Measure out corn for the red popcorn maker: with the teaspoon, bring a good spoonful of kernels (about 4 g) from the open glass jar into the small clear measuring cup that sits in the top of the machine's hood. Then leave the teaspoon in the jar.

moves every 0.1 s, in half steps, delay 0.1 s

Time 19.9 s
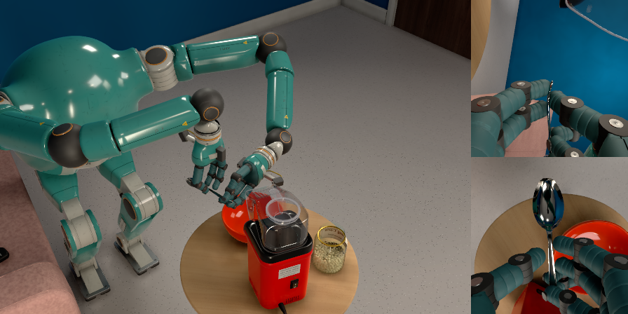C538 R479707486496600503558500582009t500487645i512512646m488513647e409663470 L490713480443511418501401486000t500506644i512494646m488494646e521673593

R480464487m500510500 L503498501
R457472478 L509496503499496496500
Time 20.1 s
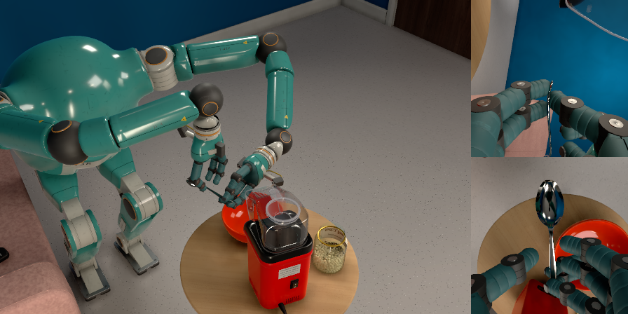C538 R478704485496600503558500582025t500479645i512520647m488520647e409662470 L490713480443511418501401486000t500506644i512494646m488494646e521673593

R434482469e440490439 L516494506499492491500
R418492459e423478431 L525490512500488486500
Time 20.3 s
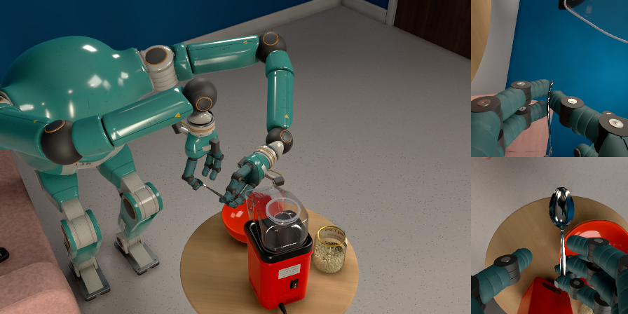C538 R474700483496600503558500582033t500474645i512524647m488525647e405660466 L491713481444512418500401486000t500506644i512494646m488494646e521672594

R411498456e412482431 L534486516501484480500
R406500456e412496436 L545480521502480474500
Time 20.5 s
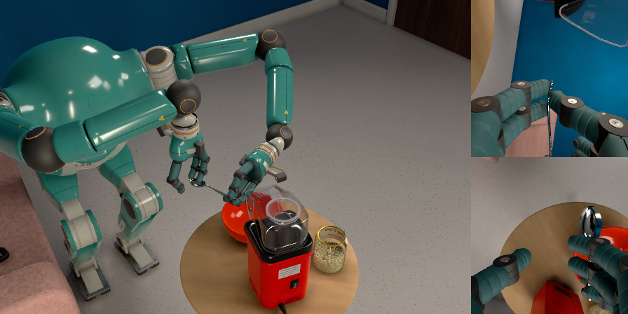C538 R465699479496600503558500582034t500474645i512525647m488525647e397658459 L494712482448514416495401486000t500506644i512494646m488494646e520671597

R407502454e412506443 L550482522503478472500
R407498454e409504450 L553480522503478472500
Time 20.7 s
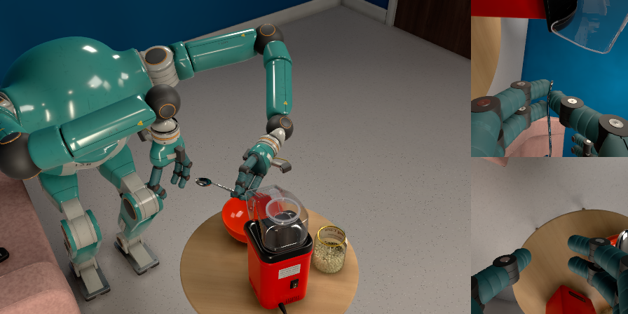C538 R455699474496600503558500582034t500474645i512525647m488525647e387658452 L499710484456519412487402485000t500506644i512494646m488494646e519669602

R408498455e409500457 L551480524502478470500
R408502455e402488471 L553482522502476470500e490492525
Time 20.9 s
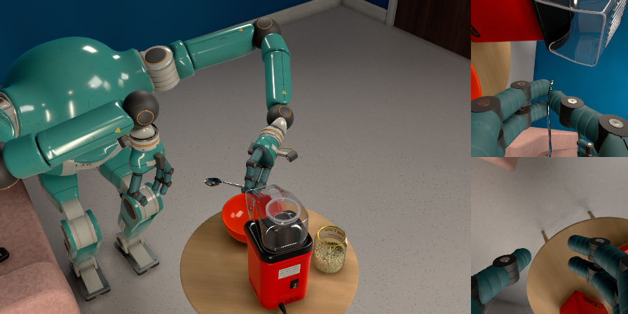C538 R445699469496600503558500582035t500474645i512525647m488525647e377658446 L505708486466525409478404482000t500506644i512494646m488494646e517667608

R408500455e399486478 L553482522502476470500e483492540
R408498455e401498484 L551484524503476472500
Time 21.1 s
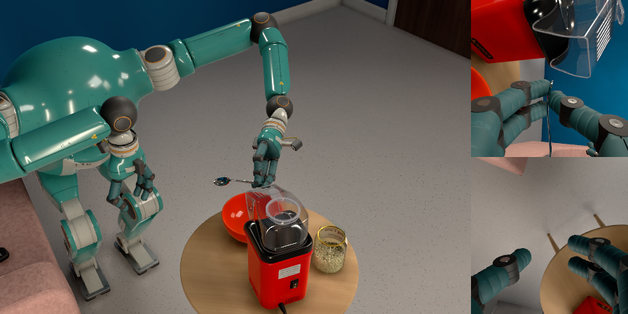C538 R435699464496600503558500582035t500474645i512525647m488525647e366657443 L511706488477528407468407479000t500506644i512494646m488494646e515665612

R411500456e406504488 L550482522501476473500e489490519
R433500468500500500500 L539486515502482477500e488490518
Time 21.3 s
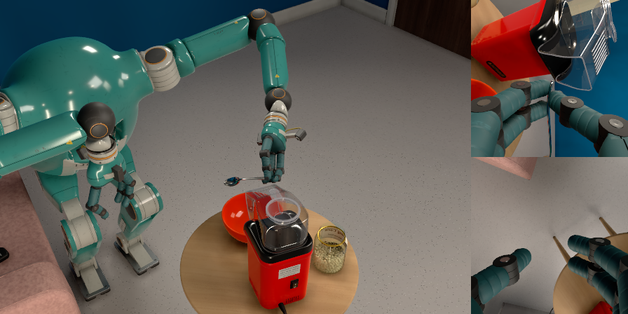C538 R425699459496600503558500582035t500474645i512525647m488525647e356657441 L517704491489531406461411475000t500506644i512494646m488494646e513664616

R456502481 L526492507502488484500e492488506
R467500483 L522500505502490489500e494482502
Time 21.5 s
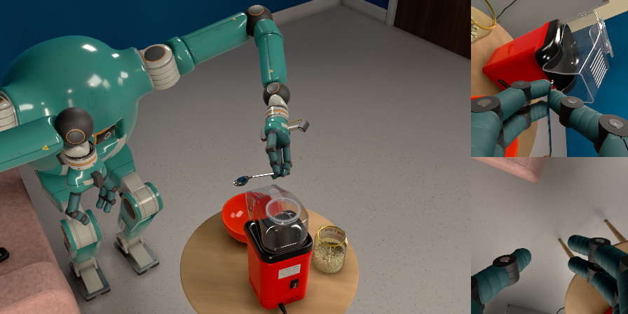C538 R417699455496600503558499582035t500474645i512525647m488525647e347657440 L521702493499532405454415472000t500506644i512494646m488494646e512663618

R468496485 L521490503500490488500
R470500487 L519490504500490488500
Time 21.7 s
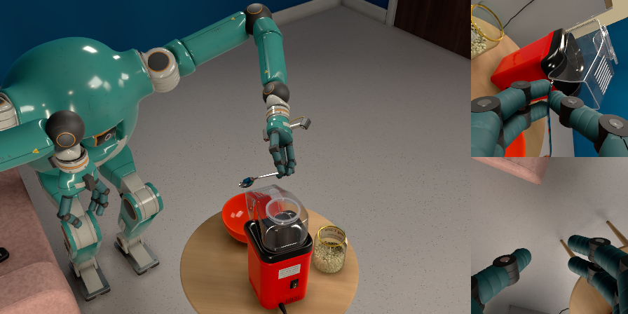C538 R413699453496600503558499582035t500474645i512525647m488525647e343658440 L524702493504533406452418470000t500506644i512494646m488494646e511661618

R477502487 L522492500501488487500e493474493
R482500490 L523492495500488486500e497480488
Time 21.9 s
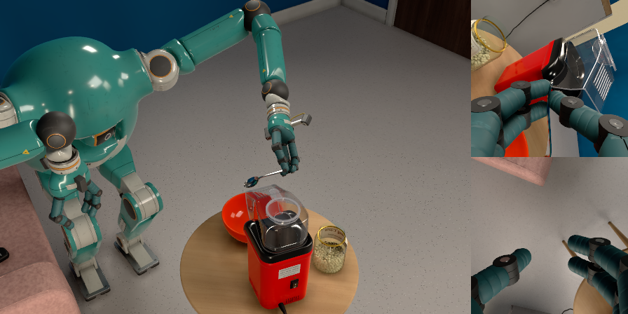C538 R410699452496600503558499582035t500474645i512525647m488525647e340658440 L526701494508532406449420468000t500506644i512494646m488494646e510658618

R483500492 L524490493501486483500e497480488
R486500493 L526490492501484483500t500479488m500518491
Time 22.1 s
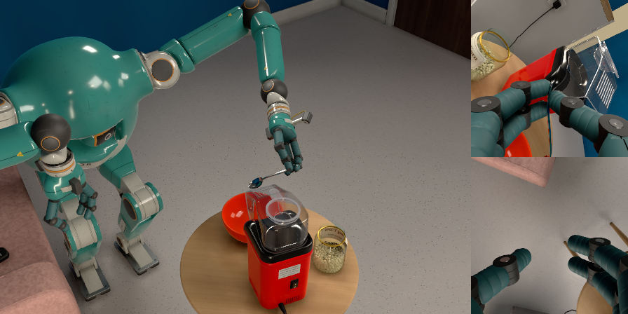C538 R408699451496600503558500582035t500474645i512525647m488525647e337658440 L528700493514532406446423466000t500506644i512494646m488494646e510656617

L529486486501482480500
L534484482501480476500
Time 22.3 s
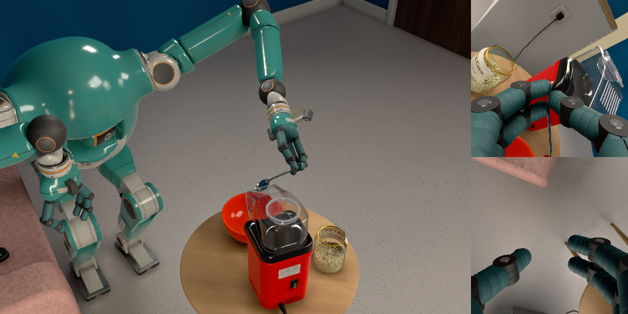C538 R406699450496600503558500582035t500474645i512525647m488525647e336659440 L531699492521531407443427462000t500506644i512494646m488494646e510654615

L537484480501478473500
L542482480503476472500
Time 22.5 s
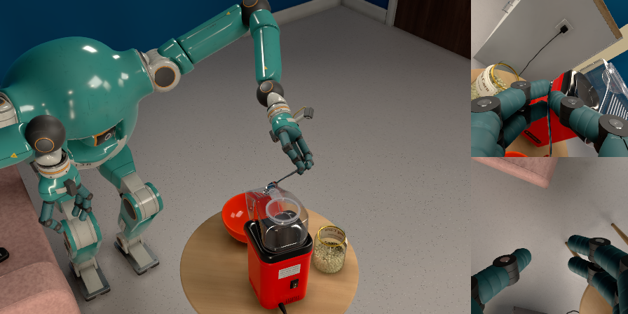C538 R406699450496600503558500582035t500474645i512525647m488525647e336659440 L535697490531530409440432458000t500506644i512494646m488494646e510653612

L541482478503476472500
L539482476502476470500
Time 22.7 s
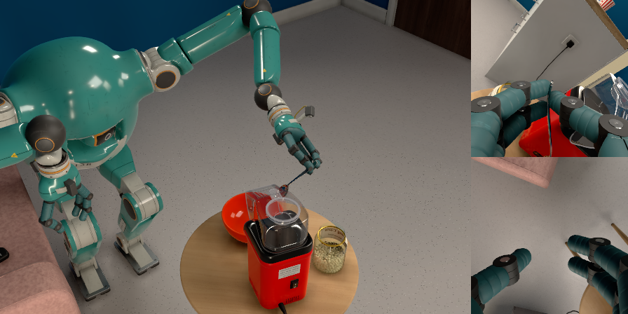C538 R406699450496600503558500582035t500474645i512525647m488525647e336658440 L540695488541527413437440451000t500506644i512494646m488494646e510651608

L538482475502476470500
L537482476500478471500
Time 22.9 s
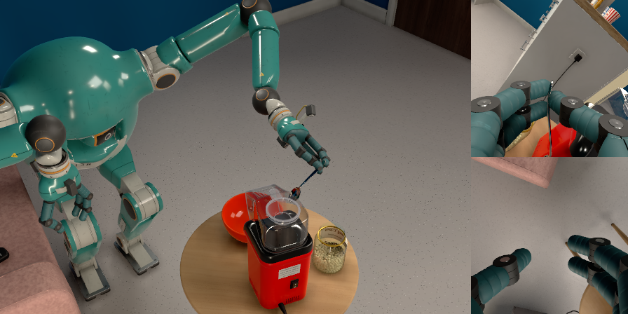C538 R406699450496600503558500582035t500474645i512525647m488525647e336658440 L544693485551522417435447445000t500506644i512494646m488494646e510647600

L533484478501480473500e491486436
L531488482502482477500e497500449
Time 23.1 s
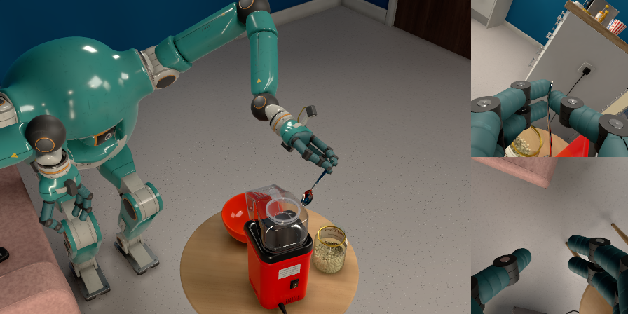C538 R406699450496600503558500582035t500474645i512525647m488525647e336658440 L548691482560516422434455440000t500506644i512494646m488494646e508643592

L523492487502486484500e500504467
L513494491501492490500e500504478
